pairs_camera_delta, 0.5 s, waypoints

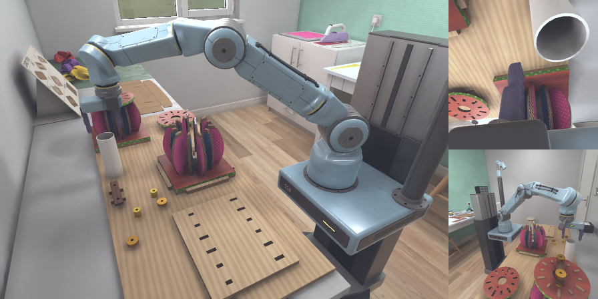R -320 -78 808, 0 85 53, -89 24 -38, 68. Base. Camera 540, 0 -85 -53

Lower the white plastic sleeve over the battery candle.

position x=+1 y=+5 z=-9 grip=-1
